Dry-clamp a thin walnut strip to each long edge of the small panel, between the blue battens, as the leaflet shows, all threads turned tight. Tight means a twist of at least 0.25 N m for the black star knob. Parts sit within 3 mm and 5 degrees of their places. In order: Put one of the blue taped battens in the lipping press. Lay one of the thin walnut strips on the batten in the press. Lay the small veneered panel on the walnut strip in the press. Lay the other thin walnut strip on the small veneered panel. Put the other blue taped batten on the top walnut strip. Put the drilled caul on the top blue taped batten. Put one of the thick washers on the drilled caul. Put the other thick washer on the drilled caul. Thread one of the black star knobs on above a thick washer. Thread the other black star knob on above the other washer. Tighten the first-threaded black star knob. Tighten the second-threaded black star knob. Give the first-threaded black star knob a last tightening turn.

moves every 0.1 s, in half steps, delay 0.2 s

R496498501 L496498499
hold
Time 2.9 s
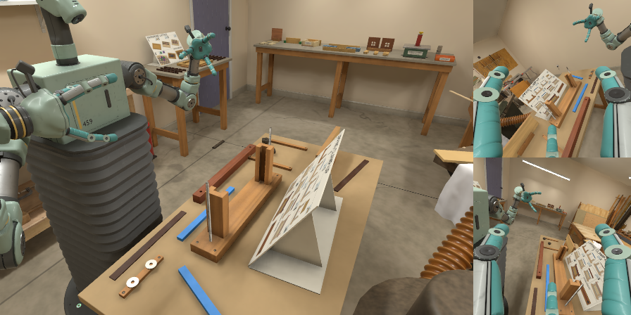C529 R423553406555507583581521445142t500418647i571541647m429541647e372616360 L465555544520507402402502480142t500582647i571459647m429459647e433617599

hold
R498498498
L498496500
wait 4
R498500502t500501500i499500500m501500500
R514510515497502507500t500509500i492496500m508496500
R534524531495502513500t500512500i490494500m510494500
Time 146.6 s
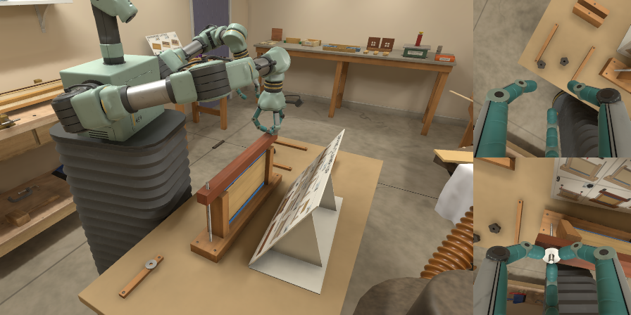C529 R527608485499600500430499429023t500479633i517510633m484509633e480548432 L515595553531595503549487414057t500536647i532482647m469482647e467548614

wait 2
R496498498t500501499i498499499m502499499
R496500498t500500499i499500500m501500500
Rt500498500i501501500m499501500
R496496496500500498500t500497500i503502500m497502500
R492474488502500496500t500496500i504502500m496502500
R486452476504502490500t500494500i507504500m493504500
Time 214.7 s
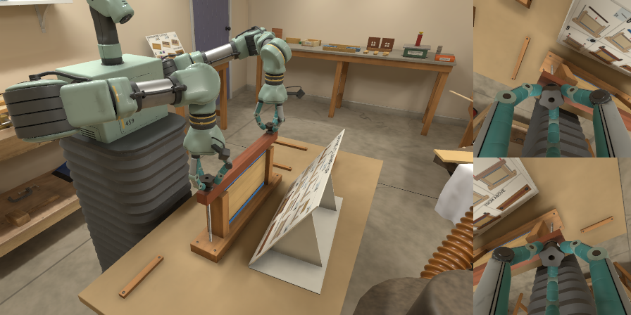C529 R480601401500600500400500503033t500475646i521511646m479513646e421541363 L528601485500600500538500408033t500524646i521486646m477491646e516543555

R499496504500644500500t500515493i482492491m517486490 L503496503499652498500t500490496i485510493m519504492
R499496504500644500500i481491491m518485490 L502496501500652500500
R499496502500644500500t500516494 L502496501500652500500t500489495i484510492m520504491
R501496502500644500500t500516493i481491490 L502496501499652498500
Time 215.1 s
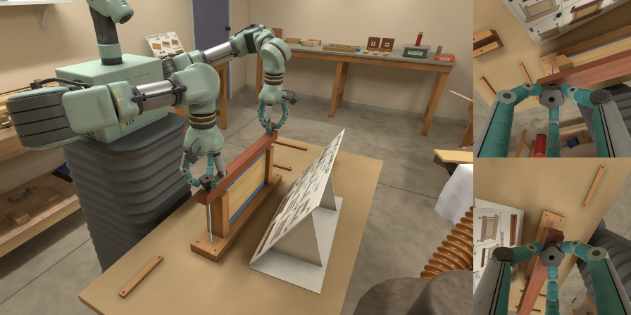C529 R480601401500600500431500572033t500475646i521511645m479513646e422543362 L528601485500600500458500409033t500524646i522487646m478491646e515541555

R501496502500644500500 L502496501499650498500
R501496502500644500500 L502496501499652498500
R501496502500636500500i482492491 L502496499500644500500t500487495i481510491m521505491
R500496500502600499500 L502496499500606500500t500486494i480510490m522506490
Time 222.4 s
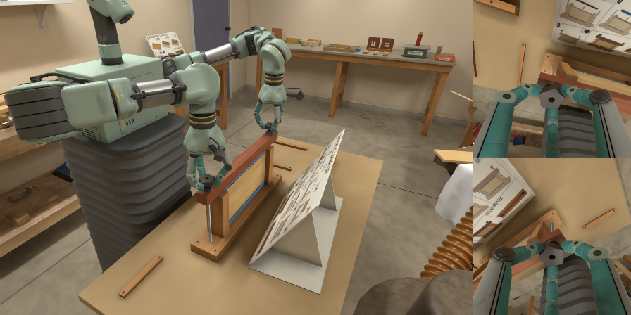C529 R480601402501600500400501506034t500475646i522512646m479513646e421541363 L528602485500600500528500404033t500524646i521486646m479489645e516543555

R499498502500632500500m515488492 L502496501499642498500e495480491
R499498502500630500500 L502496499499644498500
R499498502500630500500 L502496499499644498500
R499498502502630499500 L502496499499644498500
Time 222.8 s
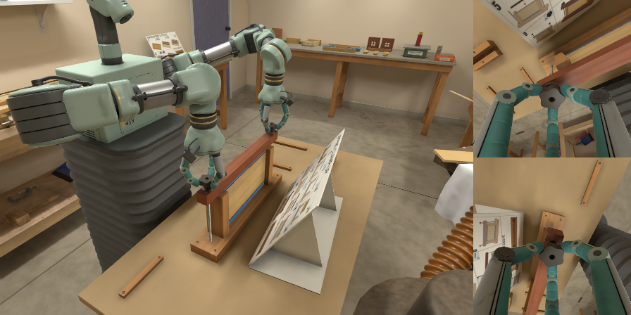C529 R480602402500600500435500576033t500475646i522512646m479512646e422543362 L528602485500600500445500417033t500524646i521486646m479489645e515540554

R499498502502632499500 L502496499500642500500
R499498502500626500500 L501496498500636500500m518504492
R499498502500592500500m514489493 L499496498500600500500
L499496498499558498500
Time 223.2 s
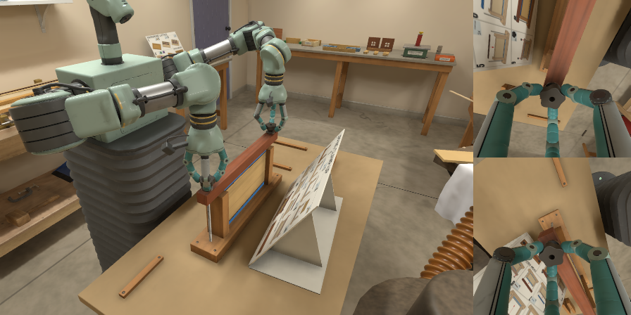C529 R480602402500600500501500600033t500475646i522512646m479512646e422546362 L528602485500600500402500479033t500525646i522487646m480490645e514538554

hold
hold
R498498501500502500500t500515494i485491493
hold
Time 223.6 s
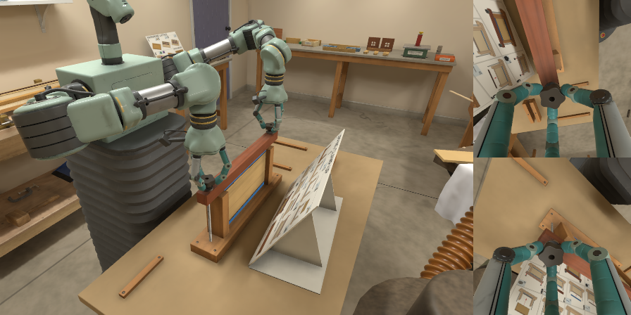C529 R480602402500600500540500592033t500475646i521512646m479511646e423548361 L528602485500600500403500522033t500525646i522487646m480489645e514537554

hold
R499498502502498499500t500507497i492495497m507495497 L499496498500498500500t500493498i491507496m509502497
R498498501502488499500t500499500i499500500m500500501 L499496498500488500500t500499500i499500500m500501500
R498498501502456499500t500499500i501501500m499501500 L499496498499452498500t500501500i501499500m499499500
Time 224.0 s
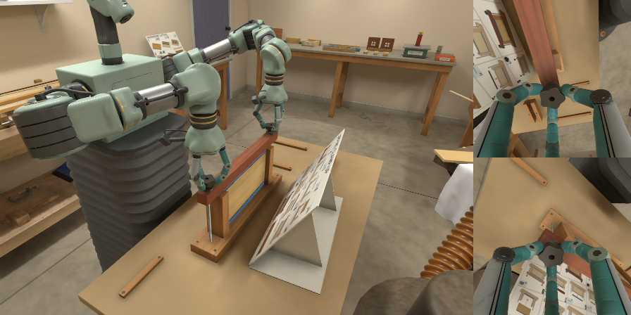C529 R480602402500600500541500591033t500475646i521512646m479512646e423548361 L528602485500600500403500523033t500525646i522487646m480489645e514537554

R498498501499418498500t500498500i502502500m498502500 L499496498499412498500t500502500i502499500m498498500
R498498501499388498500t500497500i503502500m497502500 L498498499499378498500t500503500i503498500m497498500
R498498501499374498500t500497500i503501500m497502500 L498498499500362500500t500502499i503498500
R498498501500370500500 L498498499500358500500t500501499m498499500
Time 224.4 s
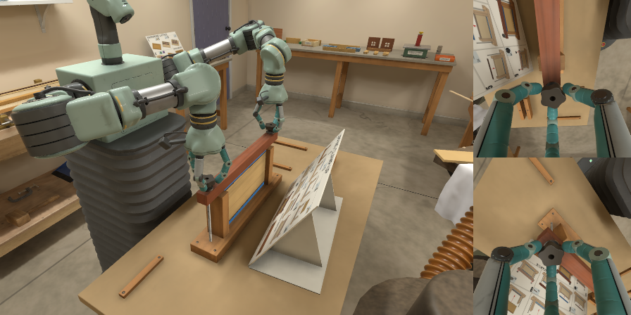C529 R480602402500600500516500599038t500472647i523514646m476512646e423547361 L528602485500600500400500497038t500528647i524487647m478488646e514537554

R496496501500368500500t500498500i502501500m498502500 L496498501500358500500
R496496501500368500500 L496496501499358498500m499499500
R496496501500368500500i502501500 L496496501499356498500t500501500m498498500
R498498501499368498500 L496496501499356498500
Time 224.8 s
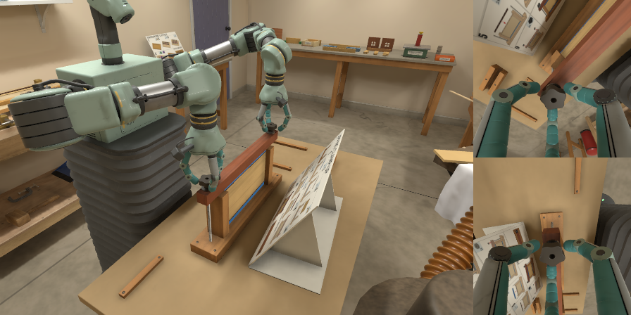C529 R481602402500600500456500590044t500469647i525515646m474514647e422544362 L528602485500600501424500435043t500530646i527485647m476487646e515539554

R498498499499368498500 L498498501498356501500e503508497
R498498499499368498500 L498498501498358501500t500501501m499499501
R496498501500368500500 L498498499498358501500
R496498501500368500500 L496496499500358500500
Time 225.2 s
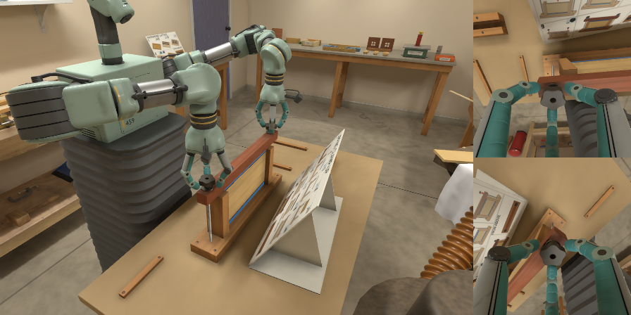C529 R481602402500600500408500538047t500468647i527516646m473515647e421542363 L528602485500600500492500400045t500531646i527485647m474485646e515541554

R496498501500368500500 L496498501500356500500
R498496501500368500500 L498498501500356500500
R498496501499366498500 L498498501499356498500
R498498501499366498500 L498498501499356498500
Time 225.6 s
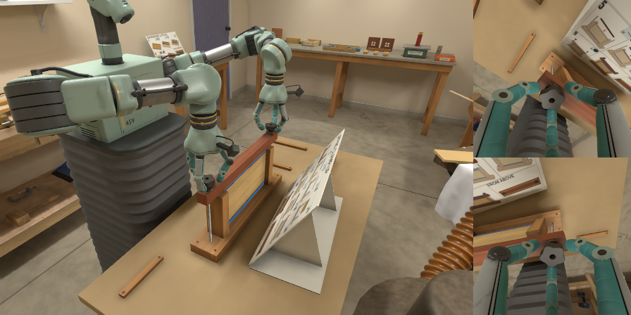C529 R480602402500600500409500459047t500468647i527516646m473515647e421539363 L528602485500600500571500430046t500532647i527485647m473484647e516543555

R496498501500368500500 L496498501500358500500
R498498499500368500500 L496496499500358500500
R498498499500368500500 L496498499500358500500
R498498499500368500500 L498496501500356500500
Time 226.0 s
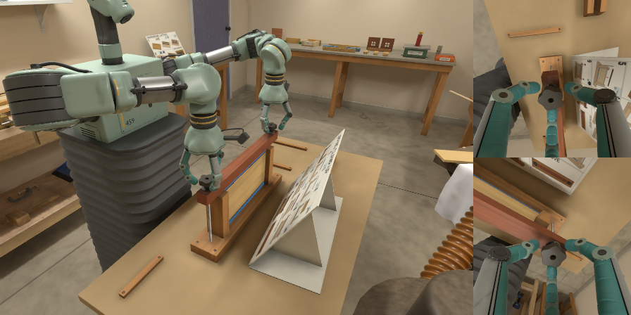C529 R480602402500600500459500409047t500468647i527516646m473515647e421537364 L528602485501600500600499500046t500532647i527485647m473484647e517546555

R496498501500368500500 L498498501500356500500
R496498501500368500500 L498498501500356500500
R496498501500368500500 L496498501500356500500
R498496501500368500500 L496498501499358498500
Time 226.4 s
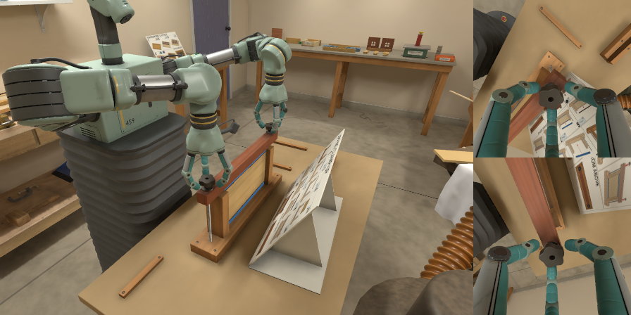C529 R480602402500600500529500404047t500468647i527516646m473515647e421535365 L528602485500600500571499570046t500532647i527485647m473484647e517549554

R498496501500374500500 L498498501499364498500
R498498501500406500500 L498498501499400498500
L498496499498442501500
hold
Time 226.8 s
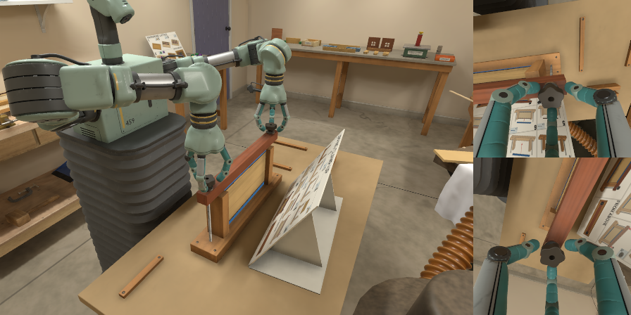C529 R481601402500600500584500446047t500468647i527516646m473515647e421534365 L528602485501600500503499600046t500532647i527485647m473484647e518552554

hold
L496498501
hold
hold
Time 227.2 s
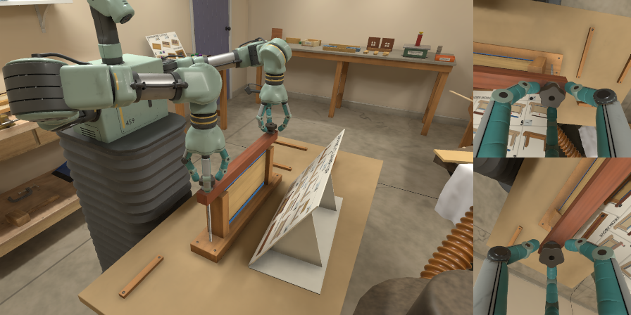C529 R481602402500600500591500460047t500468647i527516646m473515647e421534366 L528602485500600500486500599046t500532647i527485647m473484647e519554554

R496496501500502500500t500505500i497498501m504498500 L496498501500502500500t500494500i496502500m505503500
R498496501500510500500 L498498501500512500500
R498498501499544498500t500505500i496498500m504498500 L498498501502548499500t500494500i496502500
R498498501499584498500t500505500i495497500m501500500 L498496501502588499500t500499499i499501499m501501499
R496498501502614499500t500502499i497498499m503498499 L498496501502620499500t500495498i492505497m507504497
R496498499502628499500t500507497i491495496m510494496 L498496501500636500500t500493497i490507496m509505496
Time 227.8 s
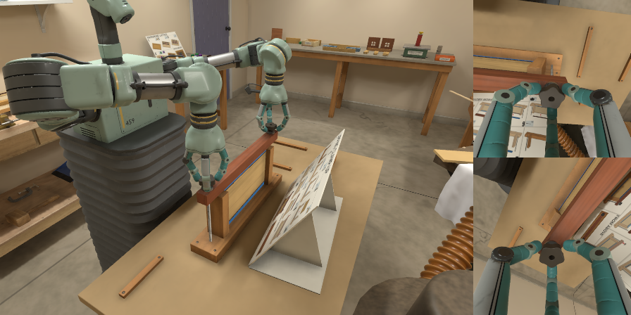C529 R481601402500600500590500457041t500473647i525514647m475514647e421534366 L528602485500600500489500599038t500527647i524486647m477486647e518554554

R498498499502632499500t500511495i485492493m516491493 L498498499500642500500t500491496i488508495m512506495
R498498501500634500500m514491494 L498498501500644500500t500489496i487510494m514507494
R498496501500636500500t500511496i486494494 L496498501500644500500t500488496i485512493m515508493
R498496501500636500500 L496496501500644500500t500487495i483513491m517509492
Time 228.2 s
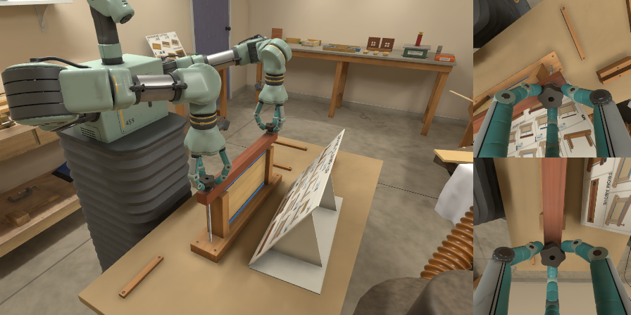C529 R480602402500600500544500410034t500475646i522512646m478513646e420535365 L528602485500600500557500582034t500525646i522485646m479488646e518550554

R496496501500636500500m512492495 L497496503500644500500t500486494i481515490m519510490
R496498501500636500500 L499496502500644500500m520509490
R496498501500636500500 L499496502500644500500i483515490
R496498501500636500500 L499496502500644500500i484515491m520508491
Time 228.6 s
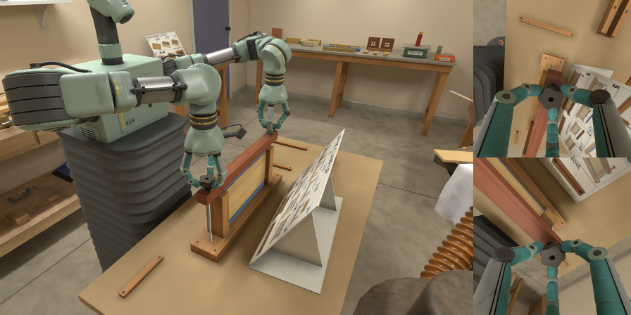C529 R481602402500600500472500404034t500475646i522512646m478513646e421537364 L528602485500600500598500517033t500524646i521485646m479489646e517547554

R497496503500634500500t500512495i484493493m513491494 L499496502500642500500
R497498503500634500500i483493492m514490493 L499498502499642498500
R497498503500634500500t500514494i481492491m515489492 L501496502499644498500t500487494i486515491m519507491
R497496503500636500500m516489492 L501496504499644498500
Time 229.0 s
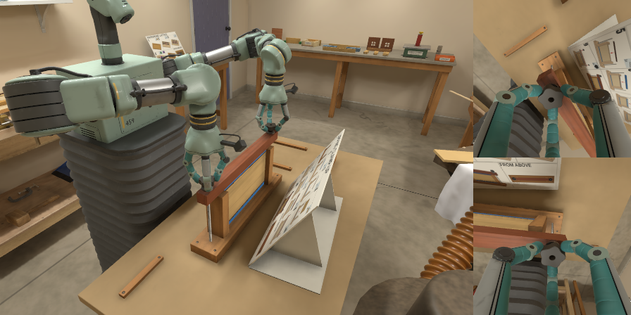C529 R481602402501600500415501448034t500475646i522512646m479513646e421539363 L528602485500600500582500443033t500524646i521485646m478489646e516545554

R497496503501636502500 L501496502502644499500
R497496503501636502500 L501498502502644499500
R497498503501636502500 L502496501500644500500t500486494i485515491m520507491e495480491
R499498502500636500500 L502496501500644500500
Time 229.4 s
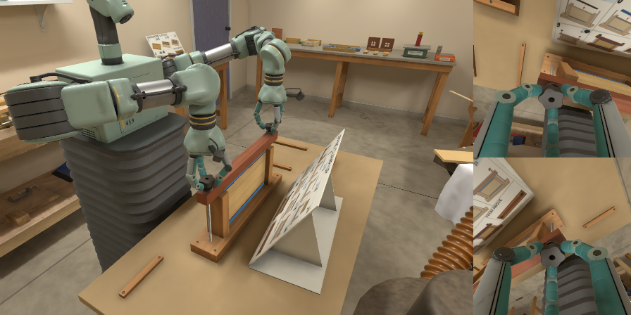C529 R480602401501600500402501519033t500475646i522512646m479512646e421542363 L528602485500600500518500402033t500524646i521486646m479489646e516542555

R499498502500634500500 L502496501499644498500t500485493i484516490m521507490
R499496502500634500500 L502496501499644498500
R499496502500634500500e506514498 L502496499499644498500
R499498502500636500500 L502496499500644500500
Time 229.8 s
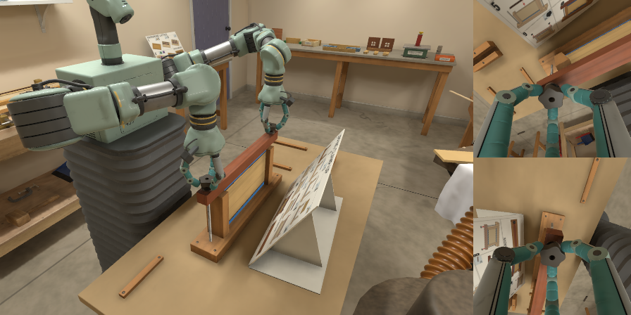C529 R480602401500600500440500580033t500475646i522512646m479512646e422544362 L528602485500600501444500417033t500525646i521486646m479489646e515540554

R499496502500636500500 L502496499500644500500t500483493i483516490m522507490
R499498502502628499500 L501496498500636500500
R499498502502594499500 L501496498500600500500i482516489
L499496498499558498500
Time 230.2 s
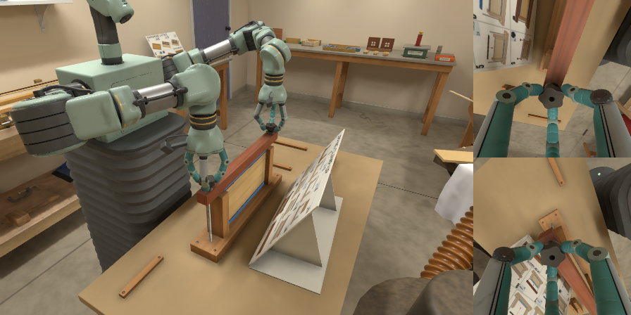C529 R480602401500600500500500600033t500475646i522512646m479512646e423547362 L528602485500600500404500471033t500525646i522487646m479489645e514538554

R499496502500522500500
hold
Lt500484493i483516489m520507490
Ri482491491
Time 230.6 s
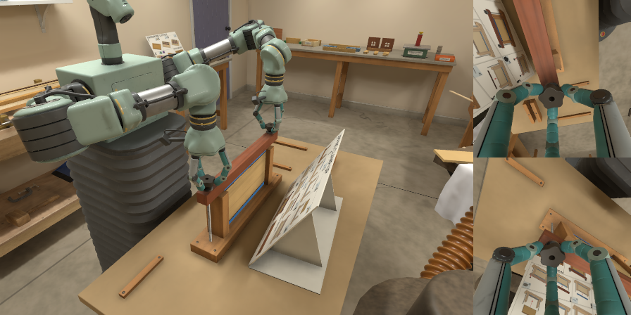C529 R480602402500600500548500588033t500475646i522512646m478512646e423549361 L528602485500600500403500524033t500525646i522488646m480489645e514537554

Rt500507497i491495496m508495496 Lt500492497i491508496m510503496
R499496502500496500500t500499500i499500500m501500500 L499496496500498500500t500499500i499500500m500501500
R499496502500472500500t500499500i501501500m499501500 L499496496500472500500t500501500i501499500m499499500
R498498501499434498500t500498500i502502500m498502500 L499498498500430500500t500502500i502498500m498499500
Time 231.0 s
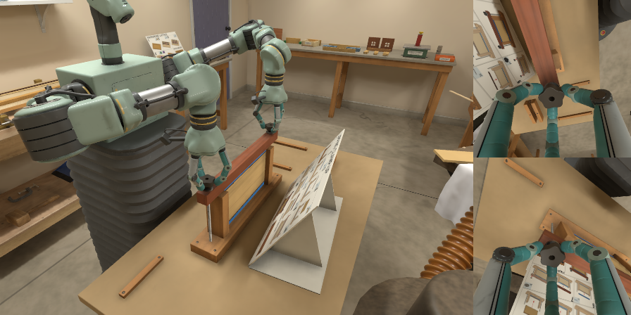C529 R480602402500600500549500587034t500475646i522512646m478512646e423549361 L528602485500600500403500525033t500526646i523488646m480489645e514537554

R498498501499398498500t500497500i503502500m497502500 L498498499499390498500t500503500i503498500m498498500
R498498501500376500500 L498498501499368498500
R498498501500368500500i502501500m498501500 L496498501499358498500
R498498501500364500500t500498500i502501500m498501500 L496496501498356499500m497498500
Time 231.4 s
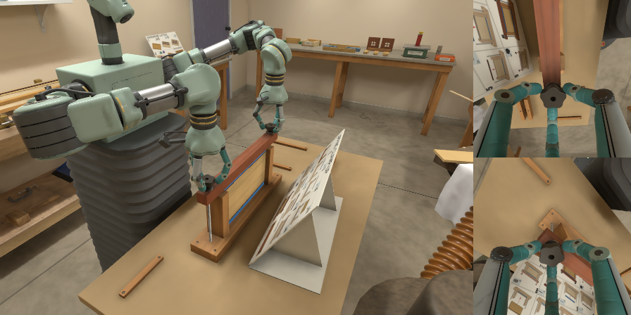C529 R480602402500600500524500597039t500472646i524513646m476513646e423548361 L528602485500600500400500497039t500529646i524486646m477487646e514537554

R496498501500364500500i502501500m499501500 L496498501498354501500
R496496501500364500500i501501500m499501500 L496496499498354501500e505510495
R496498501500364500500 L498498499500354500500t500501500i501499500m498499500
R498496501500362500500i500501500 L498498501500356500500
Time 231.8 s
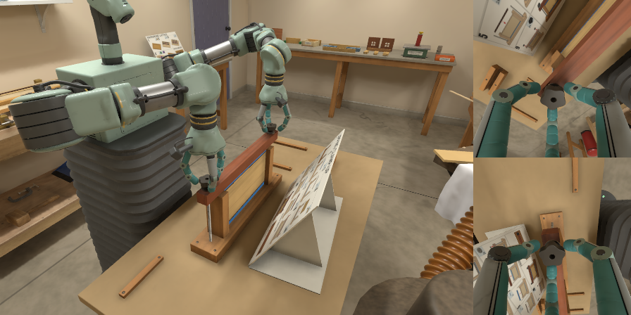C529 R481602402500600500461500592044t500469646i526514646m474514646e422544362 L528602485501600500424501435043t500530646i526485646m475486646e515540554

R498498499500362500500 L498498501500356500500
R498498501500362500500 L498498501500356500500
R496498501500364500500m500501500 L496496501499354498500
R498498501500364500500 L496496501499354498500
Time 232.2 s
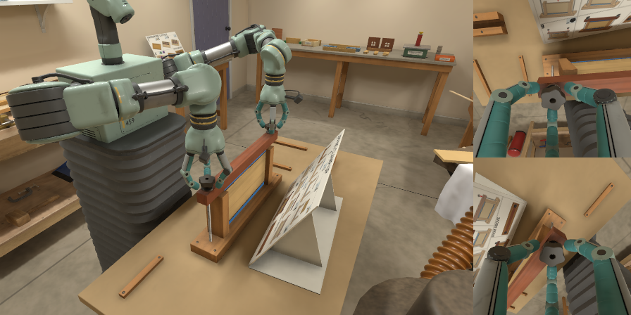C529 R481602402500600500406500533046t500469646i527515646m473515646e422541363 L528602485500600500502500400046t500531646i527484646m473485646e515541554

R496498501500364500500 L496498501499354498500
R498496501502364499500 L498498499500354500500
R498496501501364498500 L498498499498354501500
R498498499500364500500 L498498501498354501500
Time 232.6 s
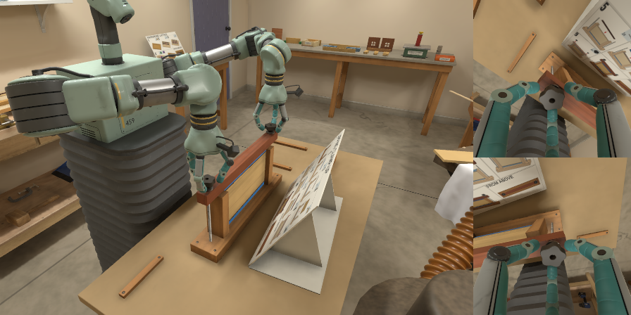C529 R480602402500600500408500460046t500469646i527516646m473516646e421539364 L528602485501600500573500431046t500531646i527484646m473485646e516544555

R496498499499362498500 L498496501500356500500
R496498501500362500500 L496498501500356500500
R496498501500362500500 L498498501500356500500
R498498501500364500500 L496498499500354500500e505516495
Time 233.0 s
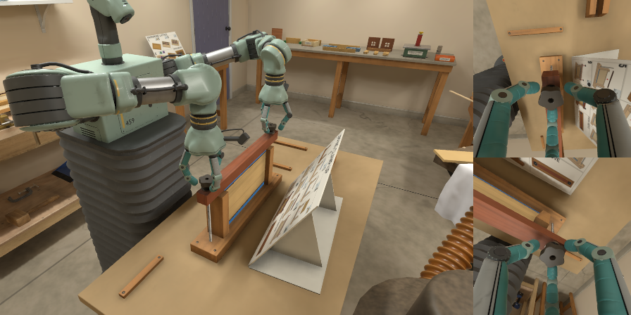C529 R481602402500600500459500409046t500469646i527516646m473516646e421537364 L528602485500600500600500504046t500531646i527484646m473485646e517547555

R498498501500364500500 L498496501500354500500
R498498499500364500500 L496498501500354500500
R498496499500364500500 L498496501499354498500
R498496501500364500500 L498498501499354498500
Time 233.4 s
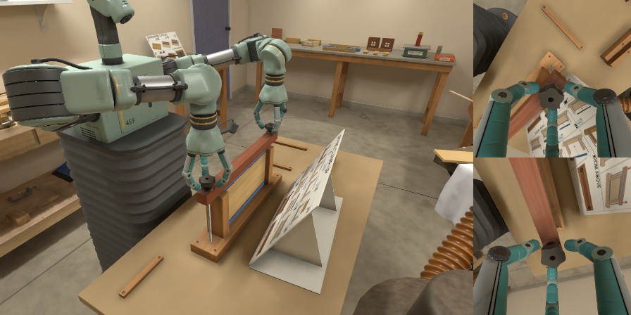C529 R481602402500600500532500405046t500469646i527516646m473516646e421535365 L528602485500600500568500573046t500531646i527484646m473485646e518550554

R496498501500386500500 L498498499500378500500
R496498501500424500500 L496498499500422500500
L496498501500462500500
hold
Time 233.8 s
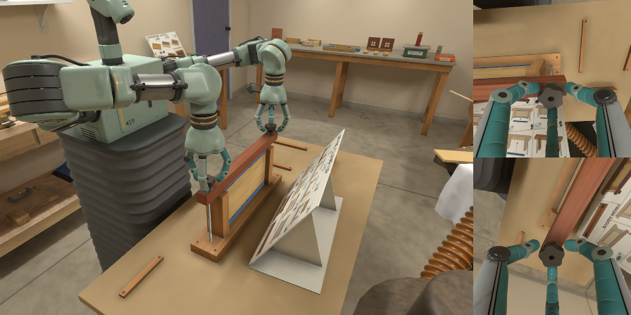C529 R481602402500600500587500450046t500469646i527516646m473516646e420534365 L528602485501600500497500600046t500531646i527484646m473485646e518553554

hold
hold
R498498501500502500500t500504500i497498500m503498500 L498496499500502500500t500496500i497502500m503501500
R498498501500512500500t500505500 L498496499500512500500t500495500i496502500
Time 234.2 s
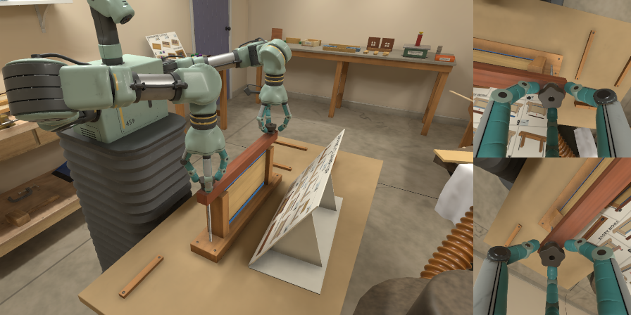C529 R480602402500600500594500465046t500469646i527516646m473516646e420534366 L528602485500600500480500598046t500531646i527484646m473485646e519554554

R498498501500548500500i497498500m503498500 L498496499500550500500i496502500m503502500
R498498501500588500500t500505500i497498500m503498500 L498498501500592500500t500495500i496502500m503502500
R496498501499620498500i497498500m503498500 L498498501500624500500t500501500i496503500m503502500
R496498499499636498500t500501500i497498500m499500500 L498498501500640500500t500501500i501501500m503502501
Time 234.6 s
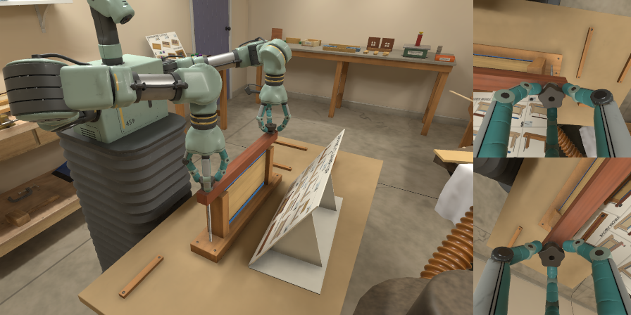C529 R481602402500600500589500454039t500473646i524514646m476515646e421534366 L528602485500600500493500600039t500527647i524486646m476486646e518553554

R498498501499642498500t500507497i491495496m509494496 L498498501500646500500t500496499i496505498m503501499
R498498501502644499500t500513494i483492492m516490492 L499498502500648500500t500487495i487510493m512507494
R498498501502644499500t500508497i489496496m509494497 L499498502500650500500t500480492i477515488m521511489
R498498501500644500500t500508497i488495495m510494496 L498496501500650500500t500484493i479514489m519510490
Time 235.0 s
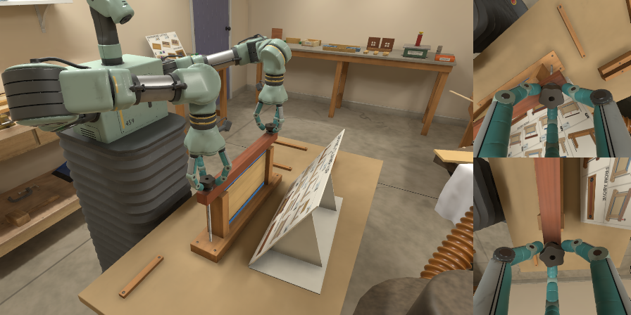C529 R480602402500600500536500407035t500476646i523512646m478513646e420535365 L528602485500600500563500578036t500526646i523485647m478488646e518550554

R498498501500644500500t500510496i486494494m512493495 L496496501502650499500i479515488m520511489
R496498501500644500500t500512496i484493493m515492494 L496496501502648499500t500486494i481514490m519509491
R496498501500644500500t500510496i485494494m513493494 L496496501500648500500t500487494m518508491
R496496501500644500500 L499496502500650500500i482513491m518507492
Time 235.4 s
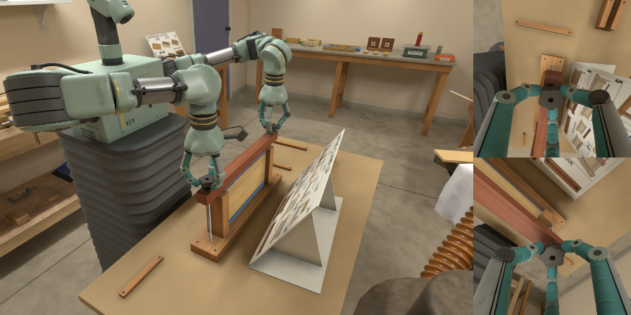C529 R481602402500600500460500408034t500476646i523512646m478513646e421537364 L528602485500600500600500508033t500523646i521485646m478489646e517547554

R496498501500644500500t500511495i484493493m513493494 L499496502500650500500
R496498501500644500500t500510496i485494494m512493495e506510498 L499496502499650498500
R497498503500642500500t500511495i483493493m514493494 L499496502500648500500t500488495i484513491m518507492
R497498503500642500500t500513495i481492492m516491493 L499496502500648500500
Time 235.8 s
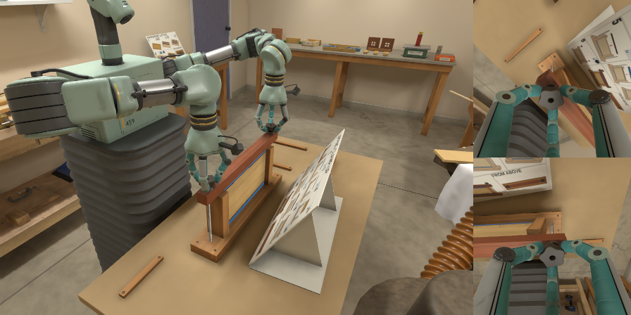C529 R481602402500600500407500463034t500476646i523512646m478513646e421540363 L528602485500600500574500433033t500523646i521485646m478489646e516545554

R497498503500644500500t500515493i479491490m518490491 L501496502500650500500
R497498503500644500500t500514494 L501496502499650498500i484512492m519506492
R497496503502644499500m518491492 L501496504499650498500
R497496503502644499500 L501496502499650498500
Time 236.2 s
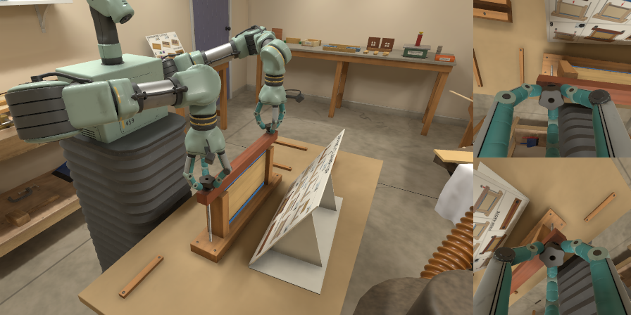C529 R481602401500600500405501530033t500476646i522512646m478512645e421541363 L528602485500600500513500401033t500523646i521485646m478489646e516542554

R497498505502644499500 L502496501500650500500
R497498505501644502500 L502496501500650500500e495480491
R499498504501642502500 L502496501500648500500m520505492
R499498504501642502500i480492491 L502496501499648498500
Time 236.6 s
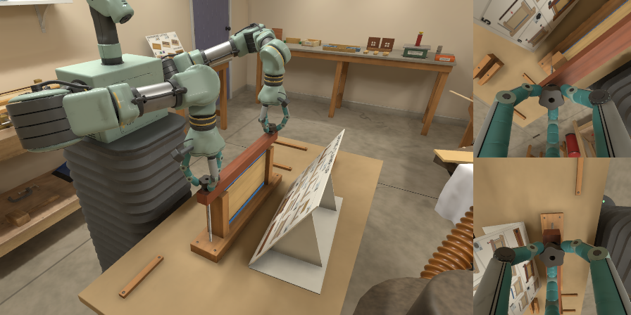C529 R480602401501600500463500593033t500476646i522512646m478512646e422544362 L528602485500600500429500429033t500524646i521485646m478489646e515540554

R499498504500642500500 L502496499499648498500
R499498504500636500500 L502496499499642498500
R499498504500600500500 L502496499499606498500
R499498504500558500500
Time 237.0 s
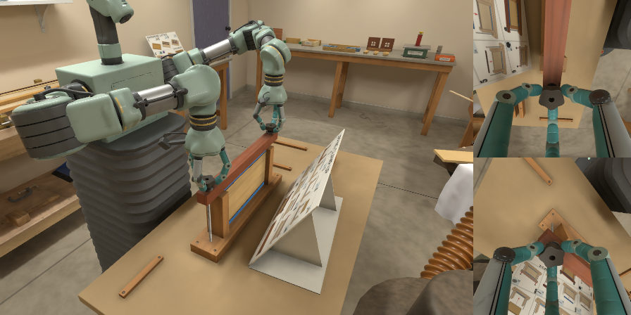C529 R480602401500600500538500592033t500476646i522512646m478512646e423548361 L528602485500600500400500502033t500524646i521486646m478489646e514537554

hold
L499496498500508500500i482510492m518504493
Ri480493491m518492492
hold
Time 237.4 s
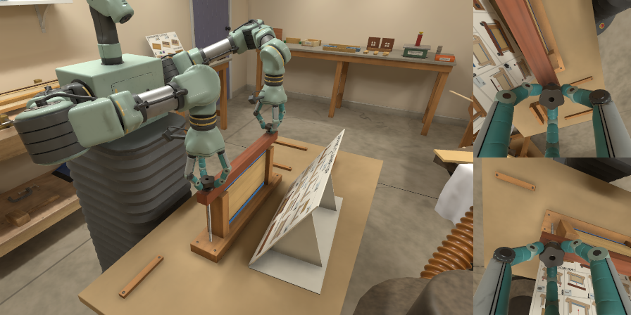C529 R480602401500600500567500574033t500476646i522512646m478512646e423550361 L528602485500600500407500537033t500524646i522487646m479489646e514536554

hold
Rt500507497i490496496m509496496 L501496498499498498500t500493498i491505497m509502497
R501496502500488500500t500499500i500499500m501500500 L501496498499488498500t500501500i500501500m501500500
R501496502500454500500t500499500i501501500m499501500 L501496498499452498500t500501500i501499500m499499500
R501498502500414500500t500498500i502501500m498502500 L499498498499410498500t500502500i502498500m498498500
R499498502501382498500t500497500i503502500m497503500 L498498499500378500500t500502500i502497500m497498500
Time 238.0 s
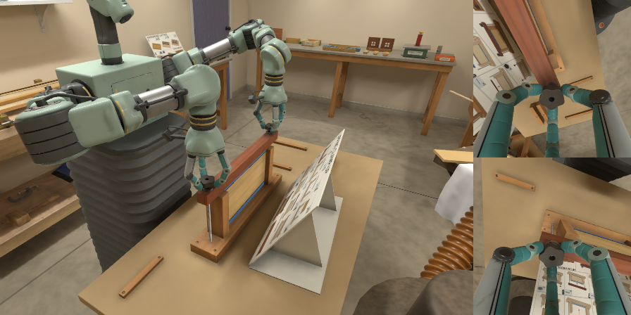C529 R480602402500600500568500574034t500476646i522512646m478512646e423550361 L528602485500600500407500537034t500525646i522486646m478489646e514536554

R498498501501368498500 L498498501498362501500t500502500i503498500m496498500
R496496501499364498500m499501500 L498498501498358501500t500502499
R496498501500364500500 L496498501499356498500t500501499
R496498501500362500500t500498500i501501500m499500500 L496498501500356500500t500501500m499499500
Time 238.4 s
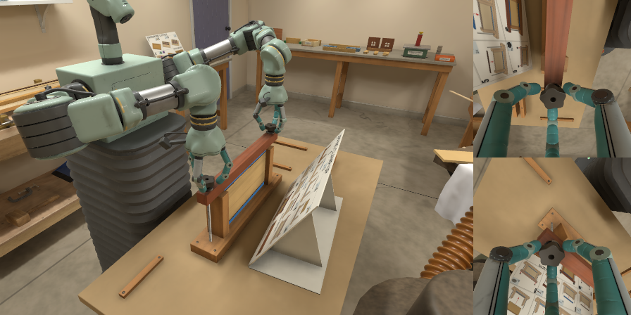C529 R481602402500600500520500598042t500471646i525514646m474514646e423547361 L528602485500600500401500483042t500529647i525484647m475487646e514538554

R498498501500362500500m499501500 L496498501500356500500t500501500m499499500
R498498499500362500500i501501500 L498496501500356500500i501500500
R498496501499362498500t500499500 L498498501499356498500t500501500m499499500e503508497
R496496501499362498500 L498496501499356498500
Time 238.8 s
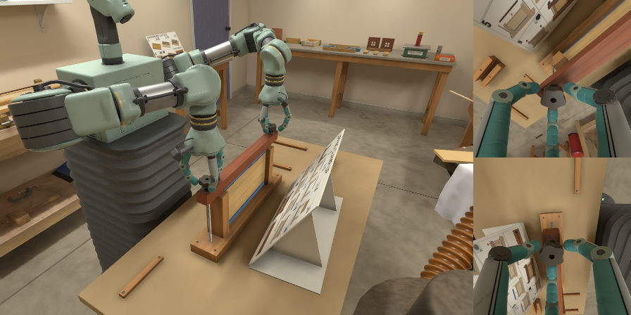C529 R480602402500600500448500586044t500470646i526515646m474515646e422544362 L528602485500600500442500418045t500530646i526484647m473486646e515540554

R496496501499362498500 L496498501499356498500
R496498501500362500500i500501500 L496496499500356500500
R498498501500362500500 L496498499498356501500
R498498501500362500500 L498498501498356501500
